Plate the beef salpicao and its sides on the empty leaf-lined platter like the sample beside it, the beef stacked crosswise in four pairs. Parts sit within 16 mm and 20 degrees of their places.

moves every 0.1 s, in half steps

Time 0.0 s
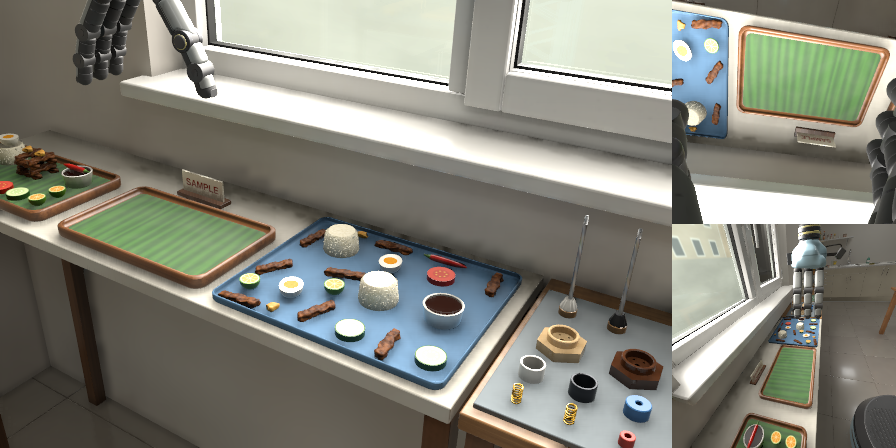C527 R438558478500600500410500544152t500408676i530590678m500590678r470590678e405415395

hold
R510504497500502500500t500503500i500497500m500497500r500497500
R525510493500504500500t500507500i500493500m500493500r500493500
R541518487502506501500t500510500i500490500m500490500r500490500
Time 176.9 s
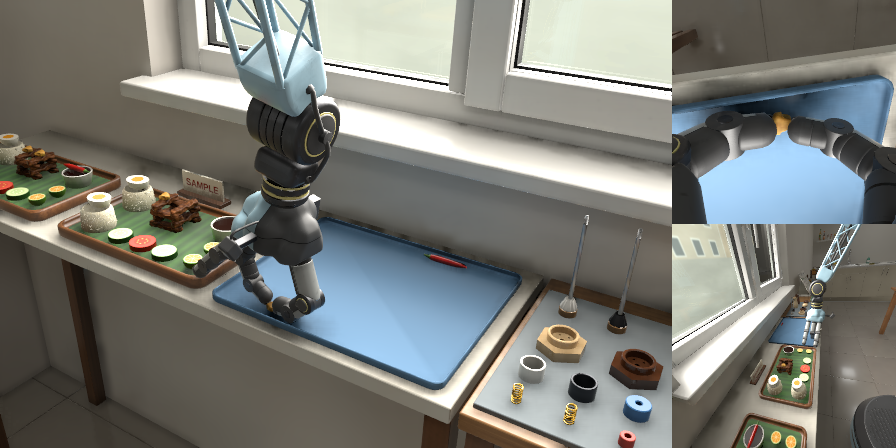C527 R480629446487598511425483564008t500482658i530614666m500513661r470617664e464460385

R497488500i500503497
R491476509i500503498r500502498
R484464523i500502498r500503497
R465462546m500498499
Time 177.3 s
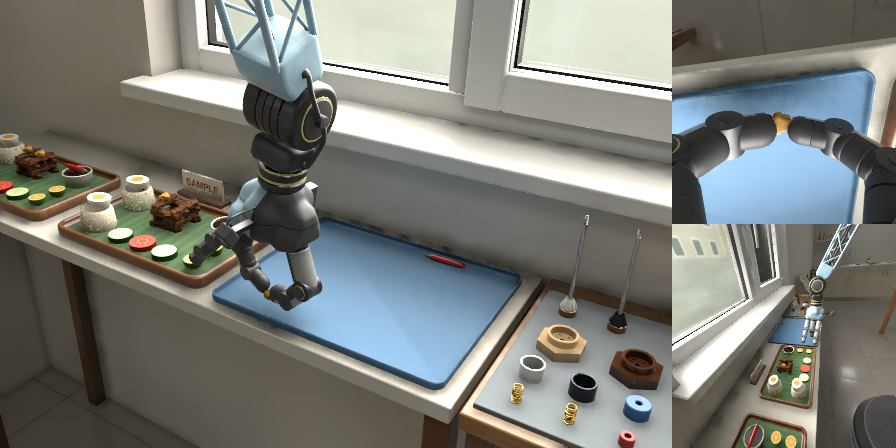C527 R478624448487598512425482564008t500482658i530616664m500513660r470618663e462457385

R449466569500496500500i500501499r500500499
R439472587500494500500t500501500i500502499r500499501
R435476591500492500500
R434480593500492500500
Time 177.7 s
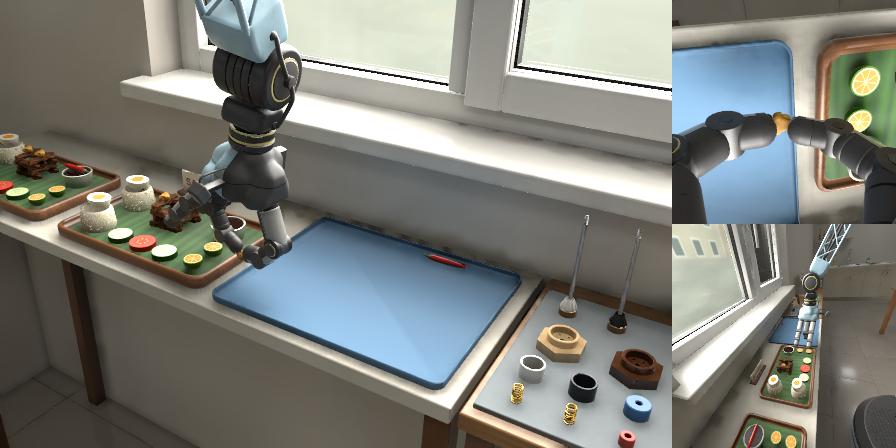C527 R468618462487598511423483562008t500482658i530618662m500513660r470618662e454453397

R433482592500492500500
R433482592500492500500
R433482592500492500500i500501499r500501499
R434484590500492500500
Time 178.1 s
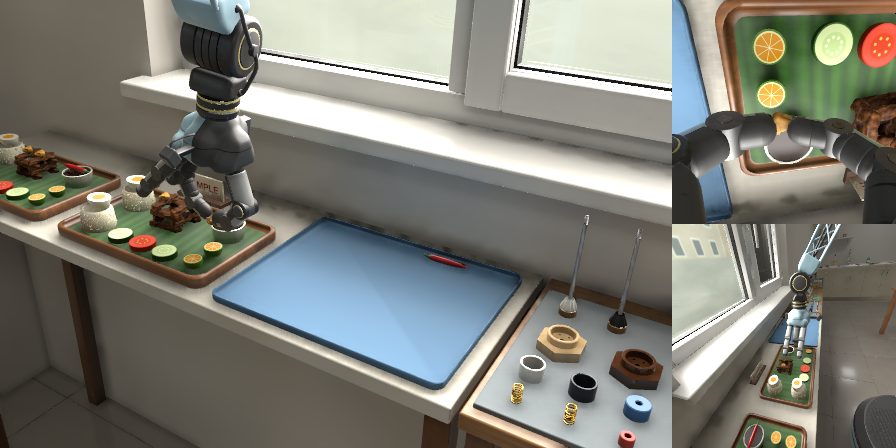C527 R452614484486599510419483557008t500482658i530618663m500513660r470618663e447452410

R436488587502492501500
R445494578502492501500
R453502563
R468512541500496500500
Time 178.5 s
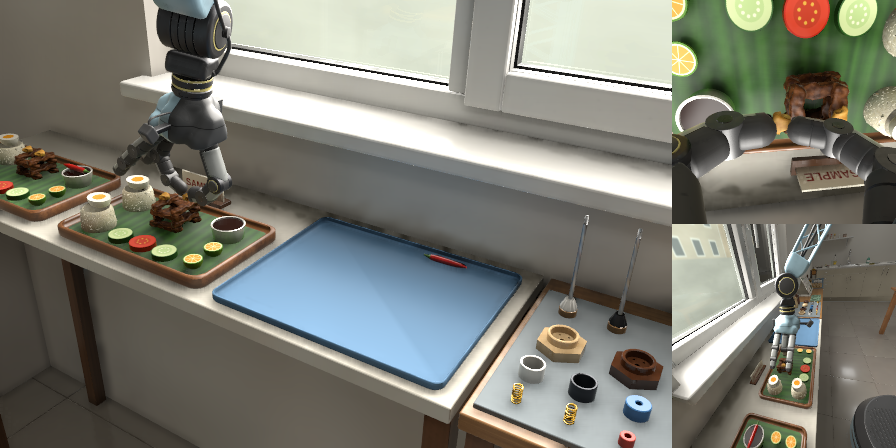C527 R440613500485598509417483552008t500482658i530619662m500513660r470619662e441455421

R485518521
R497514505
hold
hold
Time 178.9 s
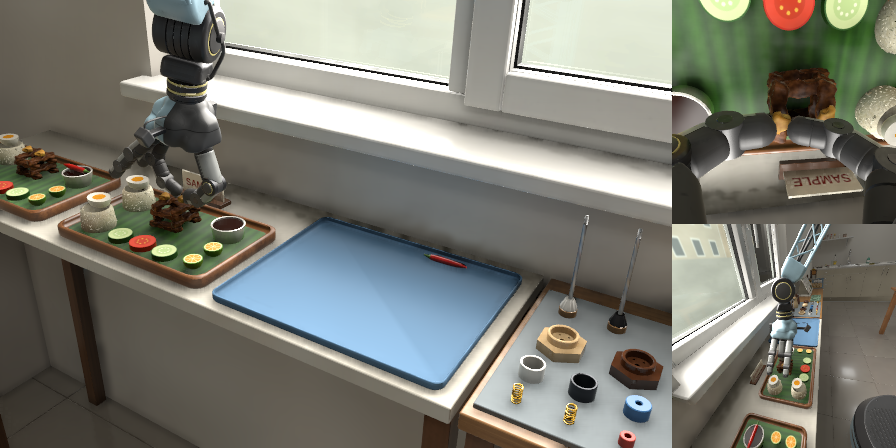C527 R438615503485599509416483552008t500482658i530619662m500513660r470619662e440457424

R500504500
R502510501m500499500
Rt500499500m500501500
R500504500
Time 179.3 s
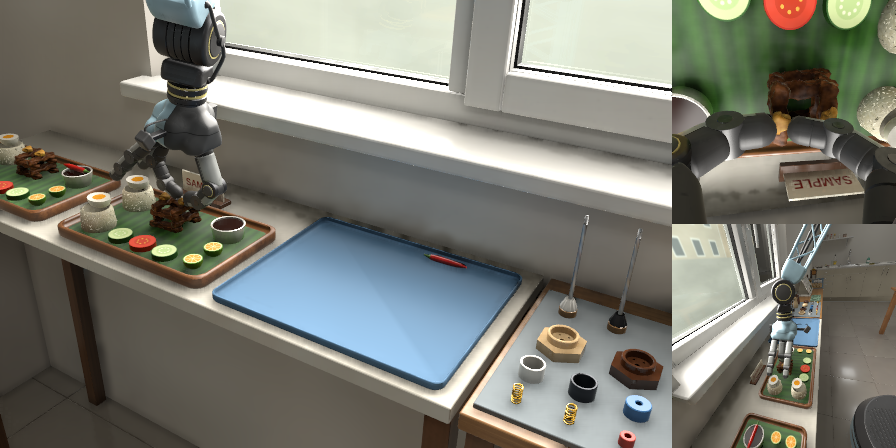C527 R438616503485598509416483552008t500482658i530619662m500513661r470619662e441458425

R500500500t500498500m500502500
R501496498t500496500i500502498m500505500r500503498
R511484498i500504497m500506500r500504497
R526472494501500498500i500504496r500504497
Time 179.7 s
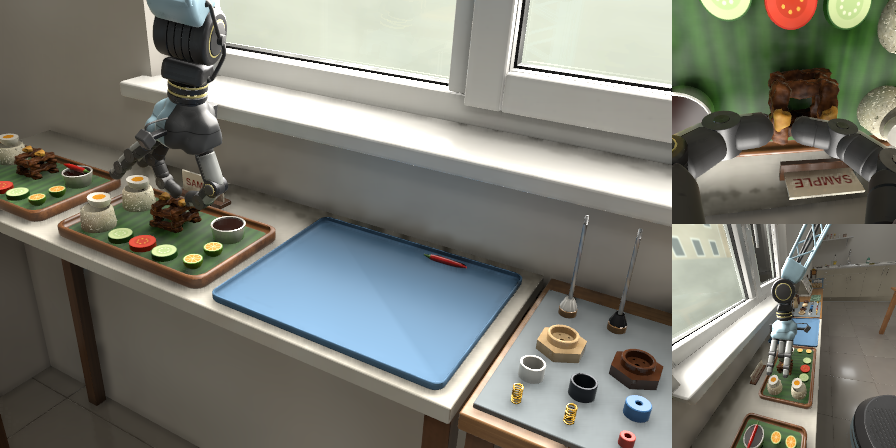C527 R439615503485598509416483551015t500479659i530621660m500517660r470622660e441457424

R556474490505500496500i500503497r500502498
R584486486508500496500t500500499i500501499r500502498
R599498482513498492500i500505496
R604504481517498490500i500505496r500503497
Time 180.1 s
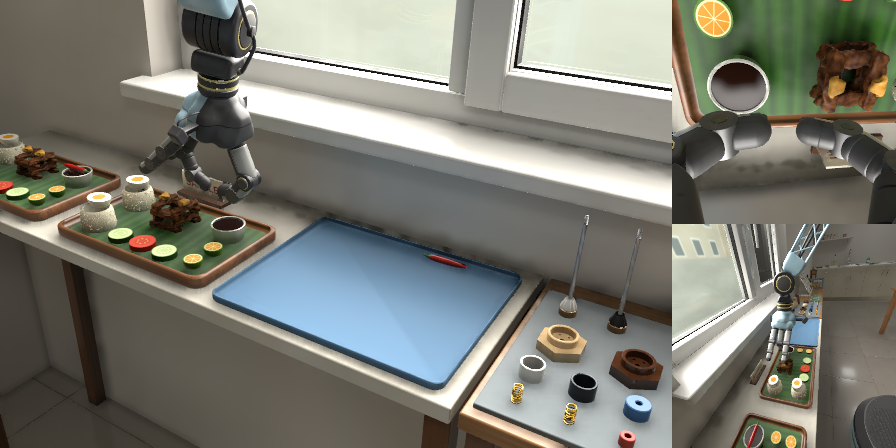C527 R452612501488598513415483551018t500478658i530620661m500519661r470622659e446456416

R603506479518498488500
R604508478519498487500
R605510479521498488500r500504496
R604508478521498488500
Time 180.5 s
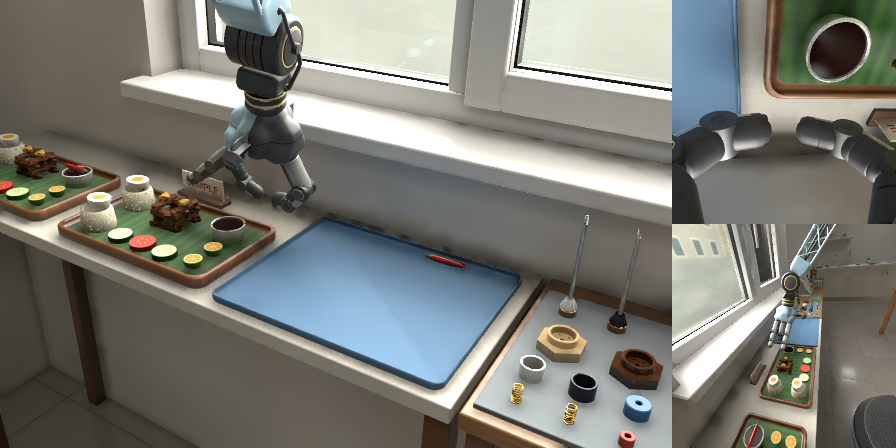C527 R477614497497596528413483546018t500478658i530623658m500520661r470622659e456460405

R605510479521498488500
R603510480521498488500
R603510479521498488500
R604510481521498488500i500502498
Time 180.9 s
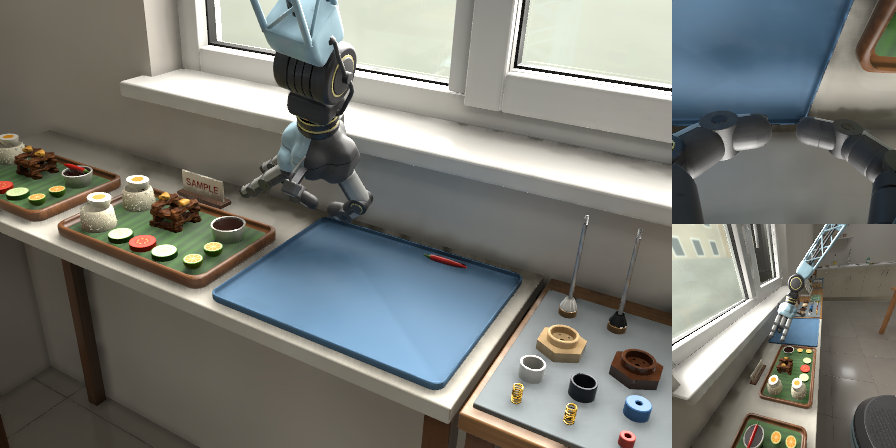C527 R496615493503592540411484543018t500478658i530623658m500520661r470622659e466468391

R605510479523498489500
R604512478522498489500
R604512478522498489500
R600512483523498489500
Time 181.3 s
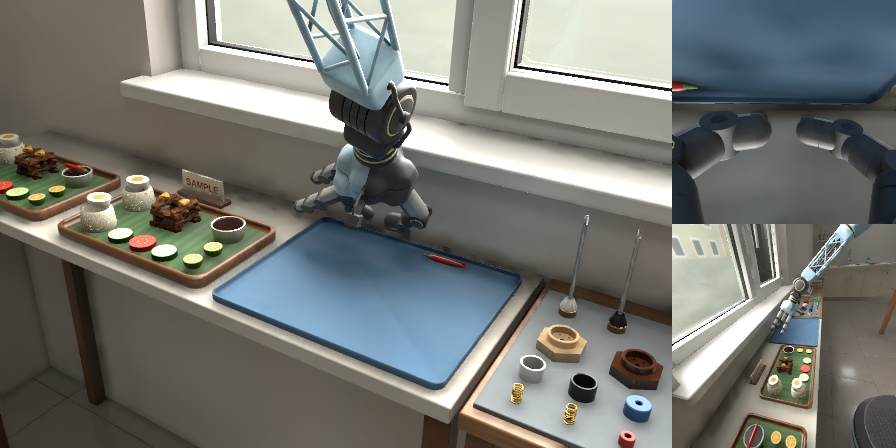C527 R521617489510583555409485538018t500478658i530623659m500520661r470622659e478483373

R590514483520498489500
R576516485517498493500
R554518489513498495500
R535518493
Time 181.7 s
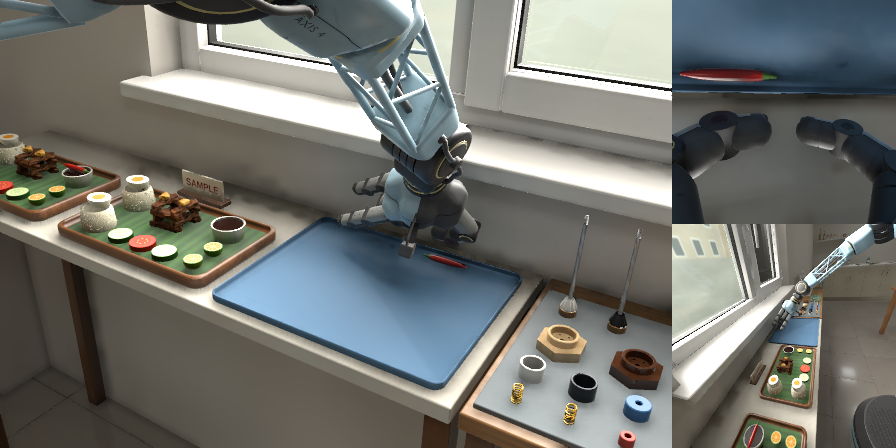C527 R538621486513576564407486535018t500478658i530623659m500520661r470622659e484501358

R516512499
R503504502
hold
hold
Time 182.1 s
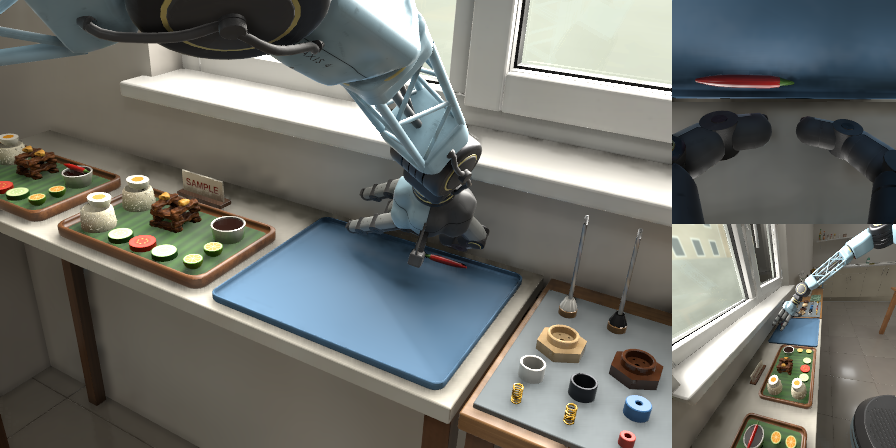C527 R540622486513575565407486535018t500478658i530623659m500520661r470622659e485505357

R497512500
R496526502
R497526500
R498514499
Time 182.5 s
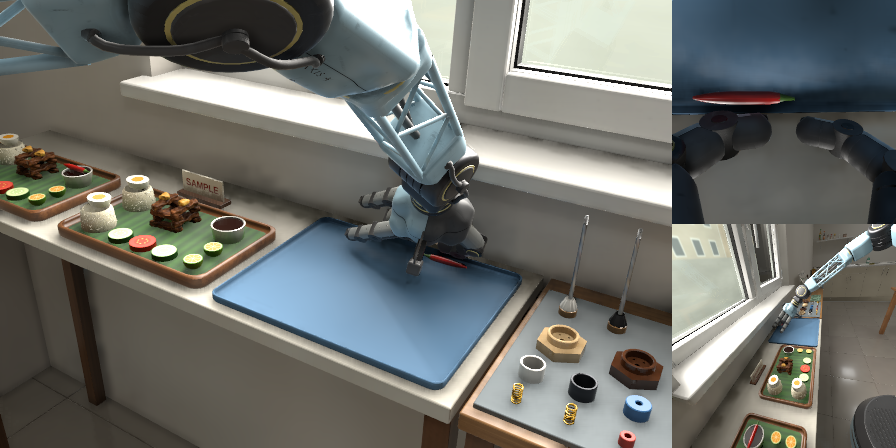C527 R540626486513575565407486535018t500478658i530623659m500520661r470622659e485507358

R493504490
R485502480
R484500474
R484500474
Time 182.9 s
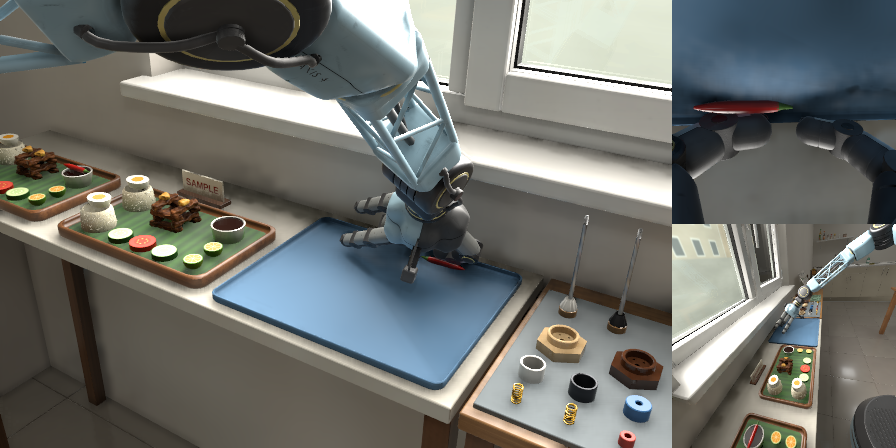C527 R537627483513575565407486535018t500478658i530623659m500520661r470622659e485506355

R485500472
R484500474
R484500474
R484500474500500500500
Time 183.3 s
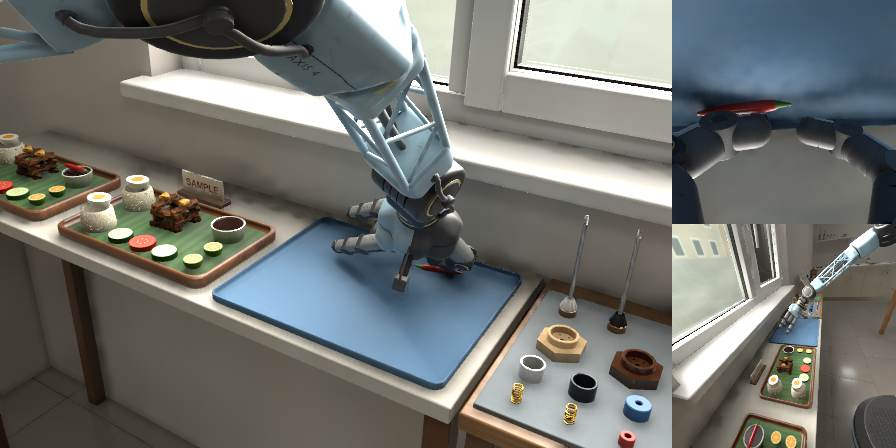C527 R534627477513575565407486535018t500478658i530623659m500520661r470622659e484503351

R485500472
R484500474
R483500476
R484500474
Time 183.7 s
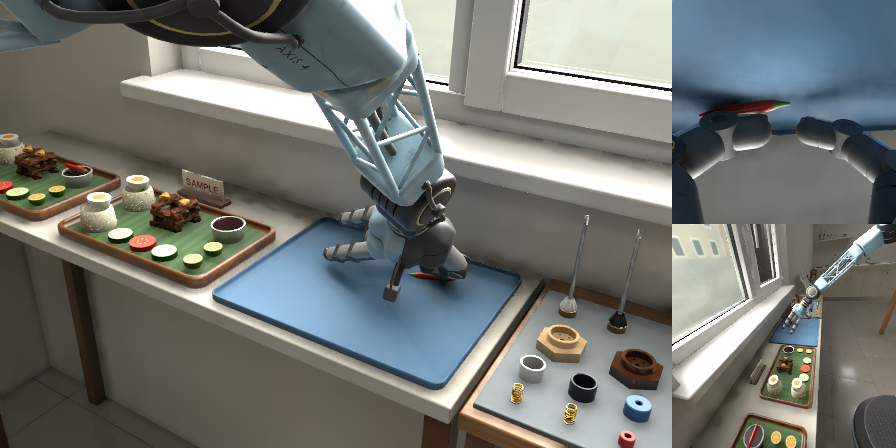C527 R531627472514575565407486535018t500478658i530623659m500520661r470622659e484500346

R484500474
R484500474
R484500474
R485500472
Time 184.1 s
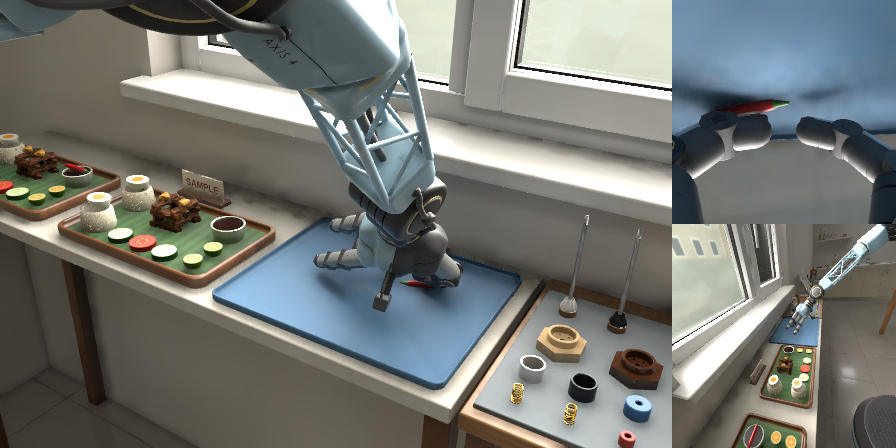C527 R528627467514575565407486535018t500478657i530623659m500520661r470622659e483498342

R484500474
R486498478
R493494490
R502490501
